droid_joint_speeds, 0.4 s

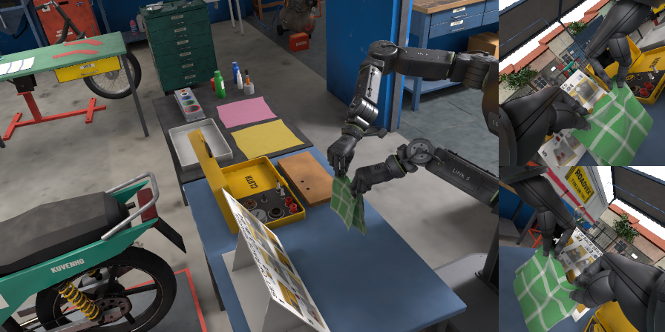R joints 102 47 -110 99 56 -28 52, 633 -127 246, 29 20 -94, 84 41 35, 0, tips 15 26 105, 22 39 105, 6 38 105, -8 36 47, -18 35 43. L joints 72 20 -70 92 33 -62 50, 631 -38 242, 30 -17 -94, -87 35 -34, 0, tips 11 -34 106, 21 -46 107, 1 -45 107, -8 -36 47, -18 -35 42. Torso joints 739. Base. Camera 1155 723 993, -23 -79 -57, -93 35 -12

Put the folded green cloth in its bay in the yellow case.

[0.00, 0.00, -0.01, -0.02, 0.02, 0.02, -0.02, 1.00, 0.000, 0.000, 0.000, 0.000, 0.000, 0.000, 0.000, 0.000, 0.000, 0.000, 0.000, 0.000, 0.000, 0.000, 0.000, 0.00, -0.02, 0.00, -0.03, 0.00, 0.00, -0.01, 1.00, 0.000, 0.000, 0.000, 0.000, 0.000, 0.000, 0.000, 0.000, 0.000, 0.000, 0.000, 0.000, 0.000, 0.000, 0.000, 0.000, 0.013, -0.027, -0.002]
